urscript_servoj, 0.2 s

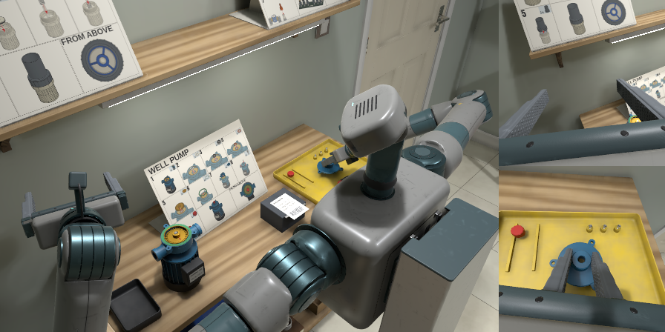R joints 83 85 -116 120 -157 43 81, 553 -533 856, 66 -12 -74, -18 -98 0, 35. L joints 14 75 61 129 -82 89 19, 412 478 1397, 92 -26 -28, -28 -96 -3, 128. Torso joints 723. Base. Camera -288 668 1939, 58 -54 -61, -68 -73 -1
servoj([1.4512, 1.4813, -2.0278, 2.0894, -2.7406, 0.7572, 1.4161]) # right
rq_move(185) # right
servoj([0.2453, 1.3030, 1.0614, 2.2503, -1.4291, 1.5542, 0.3396]) # left
rq_move(0) # left
set_torso([0.723])
set_base([0.000, 0.000, 0.0000])

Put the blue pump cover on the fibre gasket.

servoj([1.4897, 1.4754, -1.9803, 2.1944, -2.6668, 0.8653, 1.3650]) # right
rq_move(199) # right
servoj([0.2449, 1.3019, 1.0608, 2.2496, -1.4299, 1.5541, 0.3382]) # left
set_base([0.000, 0.000, 0.0004])
